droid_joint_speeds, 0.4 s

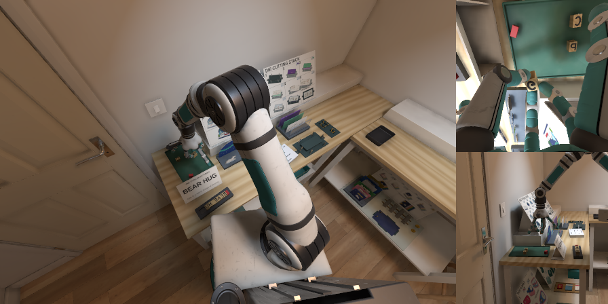R joints -31 37 101 0 42 62, 529 288 968, 1 1 -100, 86 -50 1, 22, tips 0 -17 147, 101 -33 138, 11 15 146, -12 17 148, -106 -34 135. Torso joints 768. Base. Camera 14 179 1703, 56 -8 -83, -13 -99 0

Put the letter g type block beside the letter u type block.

[-0.26, -0.54, 0.81, 0.01, -0.27, -1.17, 0.96, 0.000, 0.000, 0.000, -0.003, 0.001, 0.001, 0.000, 0.000, 0.000, 0.000, 0.000, 0.000, 0.013, 0.006, 0.010, 0.000, 0.000, 0.000, 0.000]
